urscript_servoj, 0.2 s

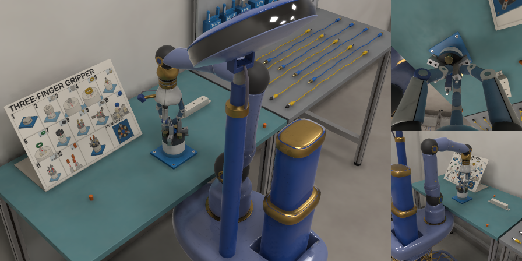R joints -16 -12 -14 118 -3 74 62, 346 -6 131, 0 0 -100, 51 -86 0, 17, tips 0 -17 145, 13 8 146, -15 9 146. Torso joints 390. Base. Camera -679 967 1170, 54 -58 -61, -73 -68 1
servoj([-0.2713, -0.2167, -0.2443, 2.0609, -0.0552, 1.2925, 1.0828])
rq_move(224)
set_thumb([0.000, -0.017, 0.145])
set_index([0.013, 0.008, 0.146])
set_middle([-0.015, 0.009, 0.146])
set_torso([0.390])
set_base([0.000, 0.000, 0.0000])

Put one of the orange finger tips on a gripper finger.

servoj([-0.2712, -0.2191, -0.2429, 2.0494, -0.0554, 1.3064, 1.0835])
set_thumb([0.000, -0.016, 0.145])
set_index([0.013, 0.007, 0.145])
set_middle([-0.015, 0.008, 0.145])
